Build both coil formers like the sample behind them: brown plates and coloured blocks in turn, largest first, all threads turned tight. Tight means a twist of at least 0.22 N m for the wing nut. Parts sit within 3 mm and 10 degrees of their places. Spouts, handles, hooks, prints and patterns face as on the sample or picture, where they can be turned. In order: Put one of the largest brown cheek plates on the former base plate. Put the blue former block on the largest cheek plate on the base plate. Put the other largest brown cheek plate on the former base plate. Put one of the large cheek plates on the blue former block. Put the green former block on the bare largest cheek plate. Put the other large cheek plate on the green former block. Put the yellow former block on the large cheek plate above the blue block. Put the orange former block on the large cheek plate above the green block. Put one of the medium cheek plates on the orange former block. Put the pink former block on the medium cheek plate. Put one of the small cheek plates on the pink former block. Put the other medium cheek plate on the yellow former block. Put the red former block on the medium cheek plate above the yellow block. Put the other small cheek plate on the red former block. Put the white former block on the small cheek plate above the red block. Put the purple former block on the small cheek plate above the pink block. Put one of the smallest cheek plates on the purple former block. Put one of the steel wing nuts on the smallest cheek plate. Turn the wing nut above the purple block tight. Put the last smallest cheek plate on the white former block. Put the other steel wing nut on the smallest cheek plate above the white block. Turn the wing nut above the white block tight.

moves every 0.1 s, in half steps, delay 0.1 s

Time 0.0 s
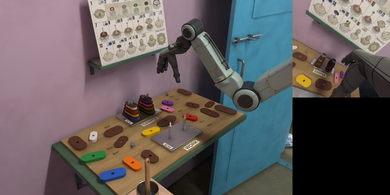C527 R523622541500600500446500584115t519487648i527625649m505626650r484626645e598624489

hold
Rm500498500
Ri497500500m500477498r500488501
Ri495500500m501448482r500451492
Ri493500499m502435455r502430465
Rm502453450r503440438
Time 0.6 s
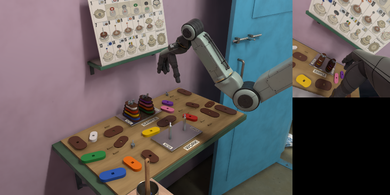C527 R523622541500600500446500584099t519487648i524624649m506586640r483593643e598624489

Rm502479464r504472444
Rm501495485r501494469
Rm500498492
Ri500501500m500500494
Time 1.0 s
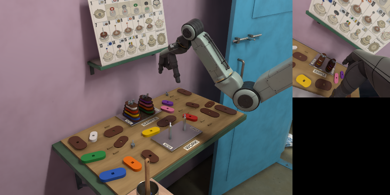C527 R523622541500600500446500584080t520487647i520621650m508552595r487549581e598624489

R501510502t500503501i500497500
R500524504498496501500t500507501i500494500
R501546509498494504500t500510501i500491500
R503568512497492506500t500511500i500490500
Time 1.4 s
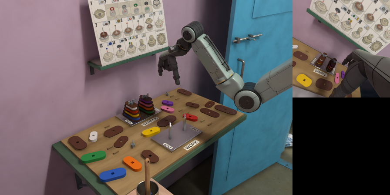C527 R523626542500600499444500583073t520492649i520616650m508552590r486548580e599625489

R504586514497490506500t500510500i500490500
R502592515495488507500t500510500i500489498
R502596515494488506500t500510500i500489492
R501598518494488506500t500510495i500495496
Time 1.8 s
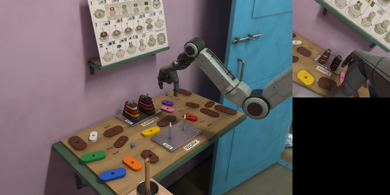C527 R523645545495600496438501578053t520505649i520601649m508552590r486548580e609633488

R501598518495488507500t500508494i499498498
R503598517495490507500t500508500i500492498m500500498r500500498
R502592515495490507500t500497504i500499497m501500500r500500499
R500578512497492506500t500498501i500501497m500500501
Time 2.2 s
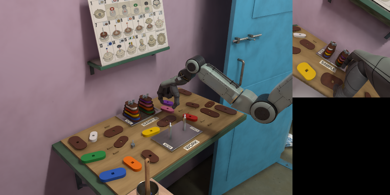C527 R523666548492599490431502572038t520516646i520593644m508553589r486548579e617637487

R501562509498494504500t500501494i500504500m500500501r500500501
R501544506499496503500t500511499i501491499m500500498r500500499
R500524504t499499500i500501500m500500499r500500501
R500508500t500499497m500500501
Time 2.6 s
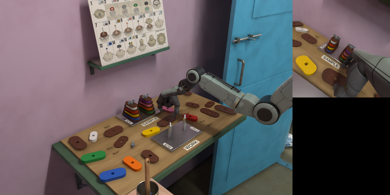C527 R523679550490599488428501569034t520519645i520591642m508553589r486548579e620639487

Rt499497495i499506500m500500501r500500501
Rt500499496
hold
R501510502
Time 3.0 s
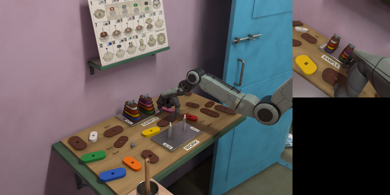C527 R523679550490599489428501569040t520516641i519597642m508553589r486548580e621639487

R499524503
R499536503
R498540501
R500534500
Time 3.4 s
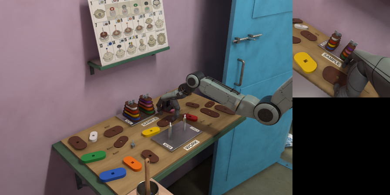C527 R523685551490599488428501569040t520515641i519597642m508553589r486548580e621639487

R500522500
R500514500t500504494i501496494
R499520498t501506492i502495492
R497522499t501506492i502496492
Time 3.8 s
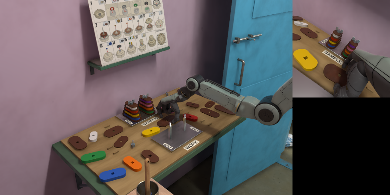C527 R523689550490599488428501569038t520516638i520594639m508553589r486548580e621639487

R497516502501500502500t501505492i501496493
Rt501505495i501496496
R500502500t501503498i501495498
R500498500t499502502i500496500r500500499
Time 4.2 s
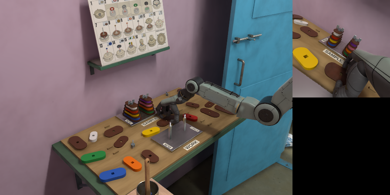C527 R523691550490599488428501569031t522522630i522591631m508553589r486548580e621640487

Rt499504501i501494499m500500497r500500497
Rt499505500i501494498m500499496r500500496
R502500499t500507499i501494498
Rt500508498i501493498m500500496r500500497
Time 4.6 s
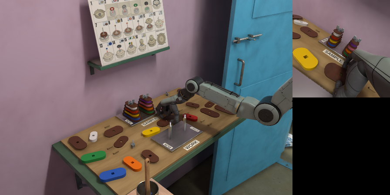C527 R523691550490599488428501569031t521521632i522590631m508552586r486548577e621640487

hold
R499490498500498500500t500509498i501492498m500500497r500501497
R500472496500494500500t500510497m500501497r500501497
R500454484501482502500i501491497
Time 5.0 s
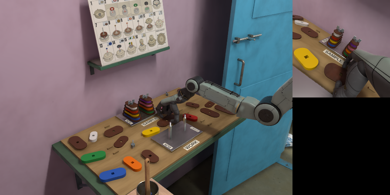C527 R523689550490599488427501568031t521521632i522590631m508552583r486549574e621640487

R500442465500464500500t500511497i501490497m500501498r500501498
R500438452499450498500
R498440445500444500500t501512497i502489496m500500498r500501498
R499444443500442500500
